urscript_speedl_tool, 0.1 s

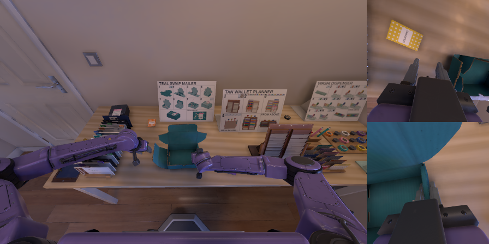R 89 691 362, -2 78 62, 100 -2 5, 14. L -222 644 353, 12 96 26, 99 -14 5, 45. Base. Head 0 48. Camera 714, 0 74 67, 100 0 0

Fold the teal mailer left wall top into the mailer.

speedl(in_tool([0.000, 0.000, 0.000, 0.00, 0.00, 0.00]), a=5) # right
rq_move(228) # right
speedl(in_tool([-0.001, 0.078, -0.011, 0.00, 0.00, 0.00]), a=5) # left
rq_move(52) # left
set_base([0.000, 0.000, 0.00])
set_head([0.00, 0.00])
